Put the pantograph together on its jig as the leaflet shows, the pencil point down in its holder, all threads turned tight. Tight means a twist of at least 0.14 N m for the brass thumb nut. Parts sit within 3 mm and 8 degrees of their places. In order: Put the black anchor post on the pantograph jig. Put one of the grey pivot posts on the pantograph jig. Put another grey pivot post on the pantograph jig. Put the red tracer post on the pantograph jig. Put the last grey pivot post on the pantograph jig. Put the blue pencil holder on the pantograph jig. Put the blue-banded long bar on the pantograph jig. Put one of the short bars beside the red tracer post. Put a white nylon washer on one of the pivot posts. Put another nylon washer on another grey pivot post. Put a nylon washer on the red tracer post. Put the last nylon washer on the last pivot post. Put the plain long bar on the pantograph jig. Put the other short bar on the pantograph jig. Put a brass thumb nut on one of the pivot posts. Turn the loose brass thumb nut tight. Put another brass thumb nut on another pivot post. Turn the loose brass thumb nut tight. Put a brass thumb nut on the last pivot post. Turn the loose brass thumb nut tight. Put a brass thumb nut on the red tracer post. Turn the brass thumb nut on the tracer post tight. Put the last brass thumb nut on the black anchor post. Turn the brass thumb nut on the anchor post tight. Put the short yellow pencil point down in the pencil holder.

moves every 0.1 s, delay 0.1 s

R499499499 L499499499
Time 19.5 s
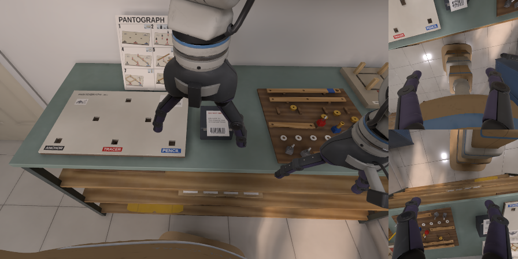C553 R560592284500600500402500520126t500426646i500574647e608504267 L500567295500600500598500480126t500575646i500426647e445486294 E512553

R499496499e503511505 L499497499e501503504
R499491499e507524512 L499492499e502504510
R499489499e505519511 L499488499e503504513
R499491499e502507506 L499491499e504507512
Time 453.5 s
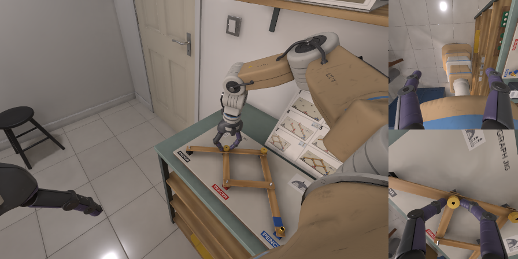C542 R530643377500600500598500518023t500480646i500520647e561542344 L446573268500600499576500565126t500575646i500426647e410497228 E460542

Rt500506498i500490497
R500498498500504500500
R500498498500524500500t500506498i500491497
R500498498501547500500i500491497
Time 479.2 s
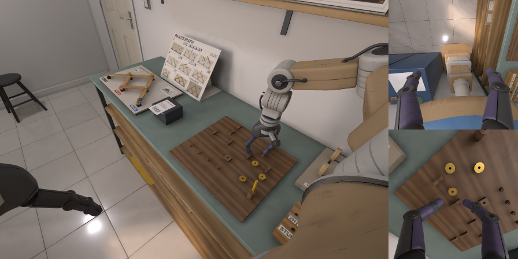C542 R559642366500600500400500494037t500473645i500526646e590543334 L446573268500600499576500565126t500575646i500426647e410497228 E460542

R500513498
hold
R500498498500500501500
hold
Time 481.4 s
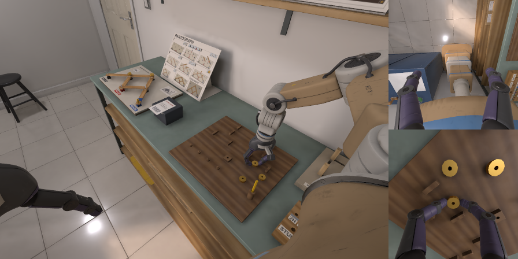C542 R559654366499600500400499493024t500479646i500520647e586547335 L446573268500600499576500565126t500575646i500426647e410497228 E460542

Rt500511496i500485494
hold
hold
R499488498t500510497
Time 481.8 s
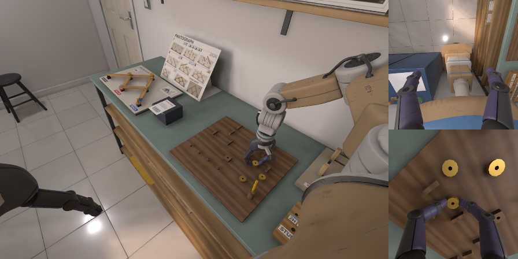C542 R559654366499600500400499493020t500481645i500517646e586547335 L446573268500600499576500565126t500575646i500426647e410497228 E460542

R499476498
R500461499i500486495
R500449499500498499500
R496443499500488499500
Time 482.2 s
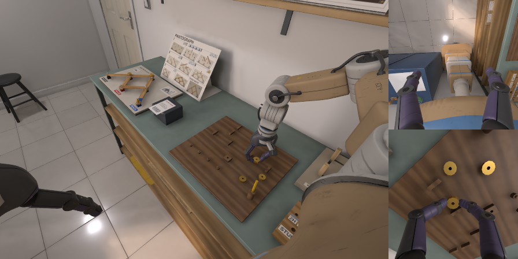C542 R559643366499600501400499493019t500481645i500517646e592543332 L446573268500600499576500565126t500575646i500426647e410497228 E460542

R493447501499476499500
R489467503499464499500
R486484504499455499500
R486495504499452499500e484493510
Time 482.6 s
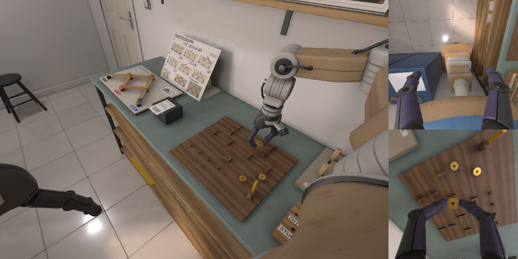C542 R556626368500600501410500456019t500481645i500517646e591539333 L446573268500600499576500565126t500575646i500426647e410497228 E460542

R486498503500451499500e486492509
R486498503500452500500
R486498503500451500500
R486498504500451500500
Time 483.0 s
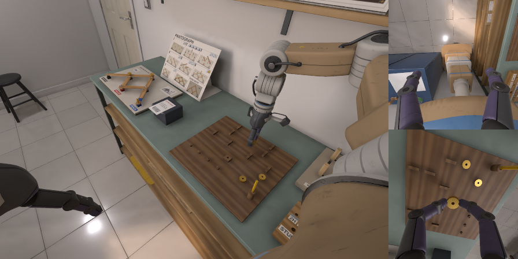C542 R550625370500600500460500408019t500481645i500517646e585537336 L446573268500600499576500565126t500575646i500426647e410497228 E460542

R486498504500452500500
R487498504500452500500
R487498503501452500500
R486498503501452500500e485493506
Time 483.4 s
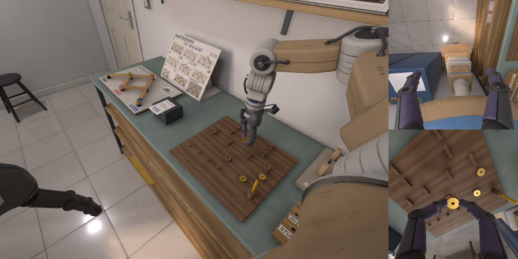C542 R544625372500600500529500404019t500481645i500517646e580535339 L446573268500600499576500565126t500575646i500426647e410497228 E460542

R486498503500452500500e481493507
R486498504500452500500e483494506
R486498504500451500500e481495506
R487498504501451500500e482496505
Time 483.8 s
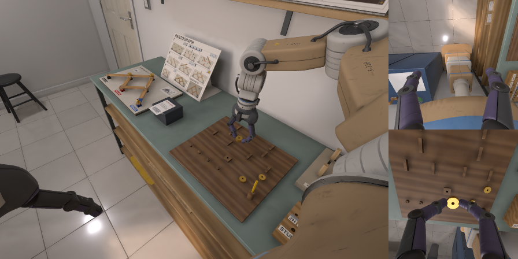C542 R538626374500600500584500446019t500481645i500517646e573533341 L446573268500600499576500565126t500575646i500426647e410497228 E460542

R487497504501453500500e486500504
R487498503500454500500
R487498503500456500500
R490498502500465500500e486503504
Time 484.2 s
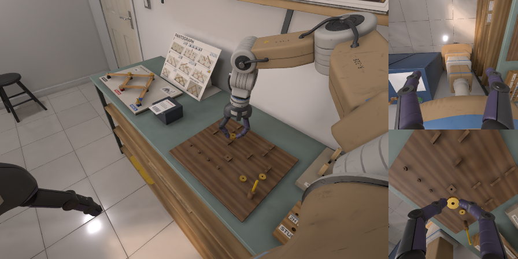C542 R533625376500600500599500510019t500481645i500517646e567531342 L446572268500600499576500565126t500575646i500426647e410497228 E460542

R493498501500475500500
R497498499500487500500
hold
hold
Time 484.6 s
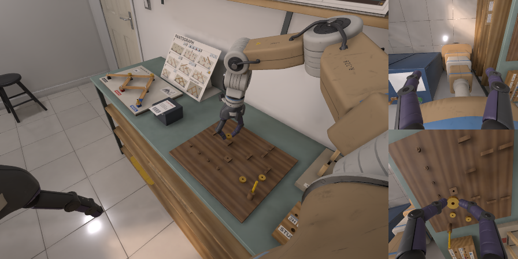C542 R530626377501600500592499540019t500481645i500517646e566533343 L446574268500600499576500565126t500575646i500426647e410498228 E460542

hold
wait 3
R501498498
hold
hold
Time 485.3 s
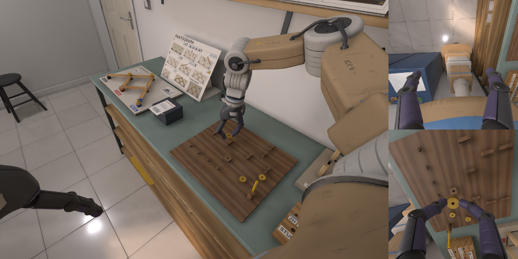C542 R531626377501600500592500540019t500481645i500517646e566533343 L446574268500600499576500565126t500575646i500426647e410498228 E460542

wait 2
B502500500
B506500500
B509500500
R499499499 B512500500
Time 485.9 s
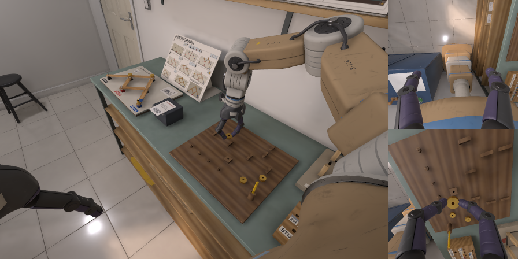C542 R530626377500600500592500540019t500481645i500517646e565533343 L446574268500600499576500565126t500575646i500426647e410498229 E460542

B515500500
B518500500
B521500500
Ri500487496 B523500500
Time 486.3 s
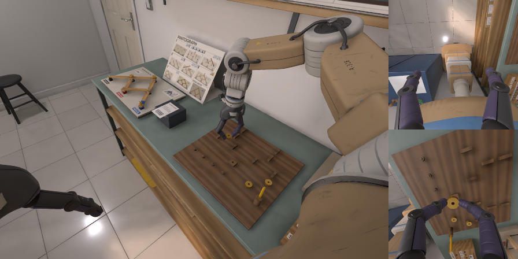C542 R530626377501600500592500540019t500481645i500517646e565533343 L446574268500600499576500565126t500575646i500426647e410498229 E460542

B527500500
B529500500
B531500500
B534500500
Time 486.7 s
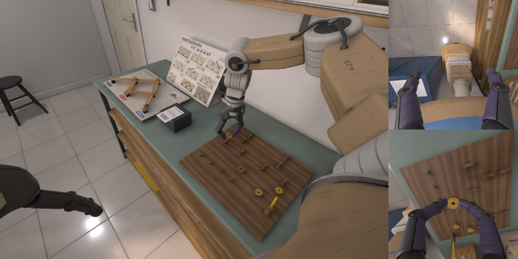C542 R530626377501600500592499540020t500482645i500518646e565533343 L446574268500600499576500565126t500575646i500426647e410498228 E460542

B536500500
B538500501
B540500501
B543500500
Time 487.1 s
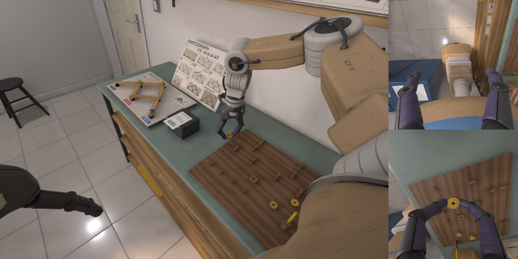C542 R530626377500600500592500540020t500482645i500518646e565533343 L446574268500600499576500565126t500575646i500426647e410498229 E460542

B544500500
B545500500
B546500500
B548500500
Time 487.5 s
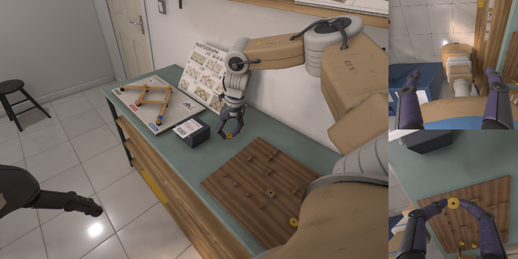C542 R531626377501600500592499540020t500482645i500518646e566533343 L446574268500600499576500565126t500575646i500426647e410498228 E460542

B549500500
B550500500
B550500500
B549500501
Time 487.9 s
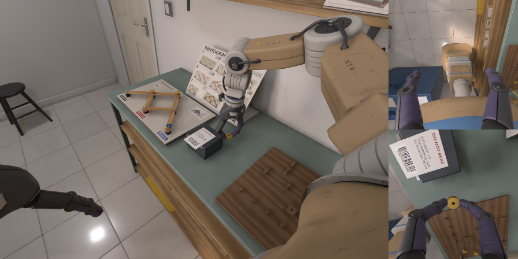C542 R531626377501600500592500540020t500482645i500518646e566533343 L446574268500600499576500565126t500575646i500426647e410498228 E460542

B549500501
B549500500
B548500500
B548500500
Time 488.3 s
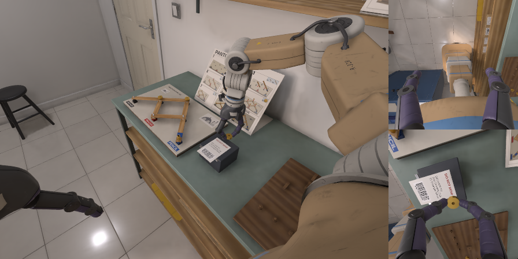C542 R531626377501600500592499540020t500482645i500518646e566533343 L446574268500600499576500565126t500575646i500426647e410498228 E460542

R500498498 B549500500
B547500500
B547500500
B546500500
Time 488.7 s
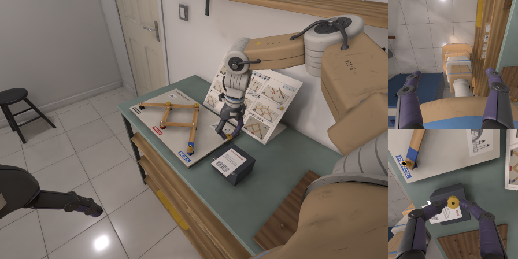C542 R531626377501600500592499540020t500482645i500518646e566533343 L446574268500600499576500565126t500575646i500426647e410498228 E460542

B543500500
B541500501
B539500501
B538500500
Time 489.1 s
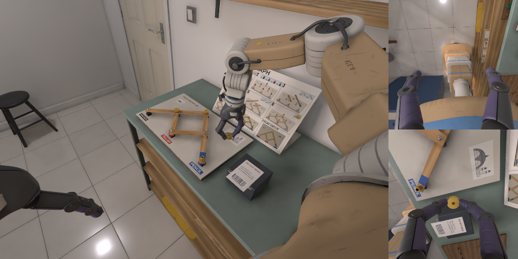C542 R531626377501600500592500540020t500482645i500518646e566533343 L446573268500600499576500565126t500575646i500426647e410498228 E460542

B535500500
B534500500
B531500500
B529500500
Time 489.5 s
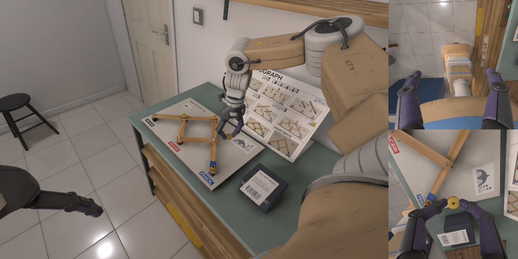C542 R531626377501600500592499540020t500482645i500518646e566533343 L446574268500600499576500565126t500575646i500426647e410498228 E460542

B526500500
B523500500
B520500500
B517500500
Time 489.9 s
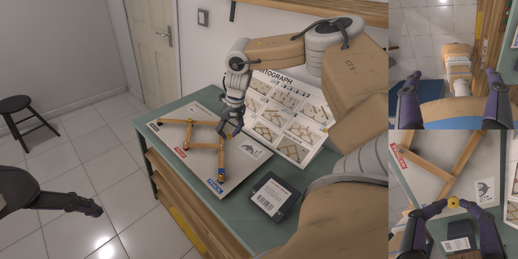C542 R531626377501600500592499540020t500482645i500518646e566533343 L446574268500600499576500565126t500575646i500426647e410498228 E460542

B514500500
B511500500
B508500500
B505500500
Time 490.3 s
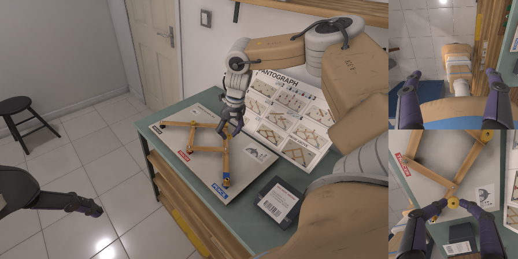C542 R531626377501600500592499540020t500482645i500518646e566533343 L446574268500600499576500565126t500575646i500426647e410498228 E460542

hold
hold
R500500498
R500509499
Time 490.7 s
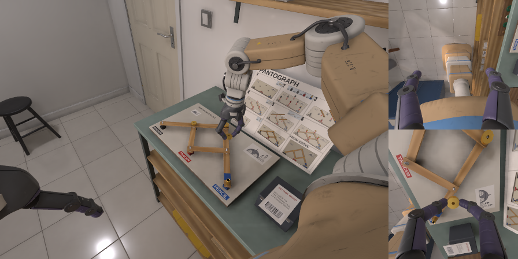C542 R531626377500600500592500540020t500482645i500518646e566534343 L446573268500600499576500565126t500575646i500426647e410498228 E460542

R501519500501500499500
R501524501
R501522500501500499500
R501513499
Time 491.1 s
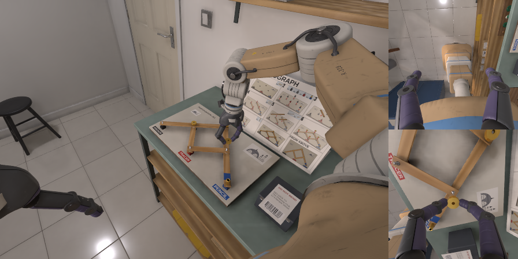C542 R531636378502600501592498540020t500482645i500518646e563538344 L446574268500600499576500565126t500575646i500426647e410498228 E460542

hold
hold
hold
hold
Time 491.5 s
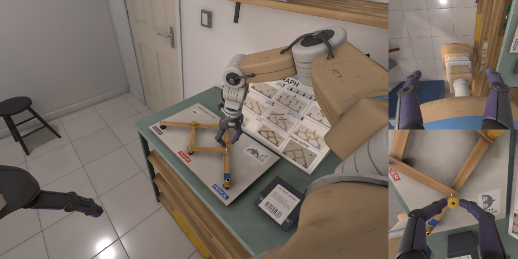C542 R531637378502600501592498540020t500482645i500518646e563539344 L446574268500600499576500565126t500575646i500426647e410498228 E460542

hold
R499498499
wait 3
R500506498
R500514498
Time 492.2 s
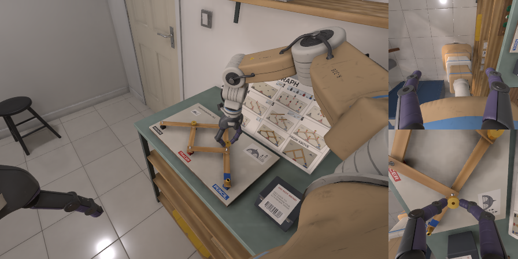C542 R531637378502600501592498540020t500482645i500518646e562539344 L446574268500600499576500565126t500575646i500426647e410498228 E460542

R500516498
R500511499
R500505498i500485495
R500501498
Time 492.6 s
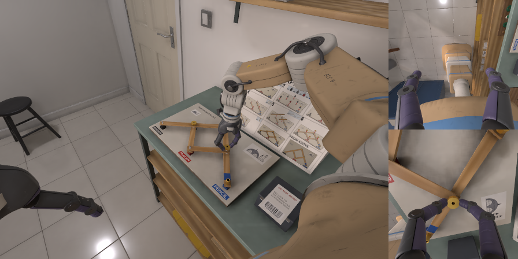C542 R531644378502600501592498540020t500482645i500518646e561543344 L446574268500600499576500565126t500575646i500426647e410498228 E460542

hold
hold
R500499499500523501500t500508497i500486495
R500499499499547502500t500507498i500488496
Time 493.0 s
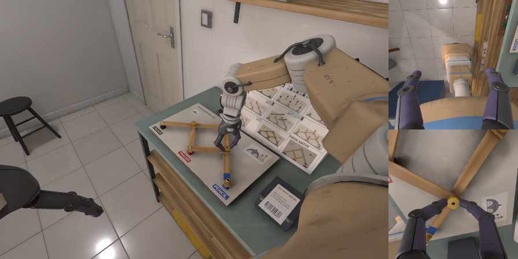C542 R531644378502600501596498530019t500482645i500518646e561543344 L446574268500600499576500565126t500575646i500426647e410498228 E460542

R501499498500558502500i500489496
R500499498500557501500t500506498i500490497
R500499498500557500500i500491497
R499499498500557500500
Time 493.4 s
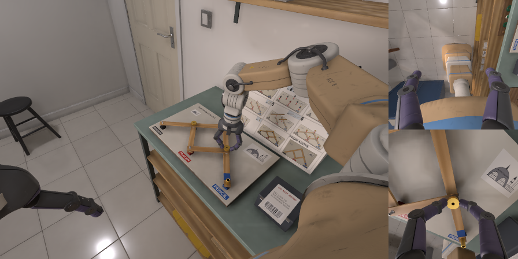C542 R531644378500600500586500449019t500481645i500518646e563547344 L446574268500600499576500565126t500575646i500426647e410498228 E460542

R499499498500557500500t500505498i500492497
R500498498500557500500
R500499498500558500500
R499499498500557500500e497504500
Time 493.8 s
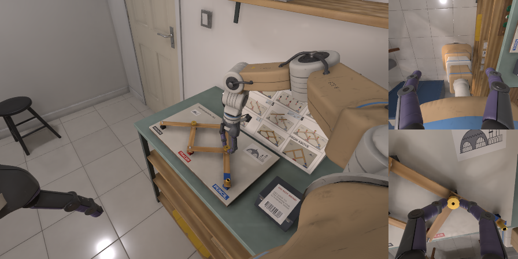C542 R531644378500600500521500402020t500481645i500518646e564550343 L446574268500600499576500565126t500575646i500426647e410498228 E460542

R499498498500558500500i500492498
R499498499500558500500
R500499499500559500500
R500499498500557499500
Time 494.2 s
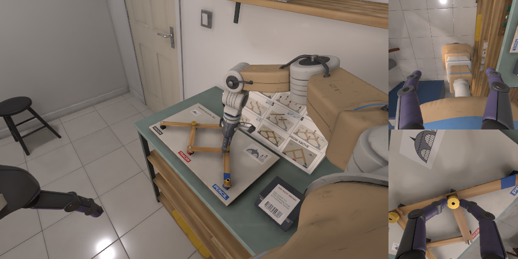C542 R531644378500600500440500420020t500481645i500518646e564552343 L446574268500600499576500565126t500575646i500426647e410498228 E460542

R500499498500556500500
R500499498500557500500
R500499498500559500500
R500499498500558500500
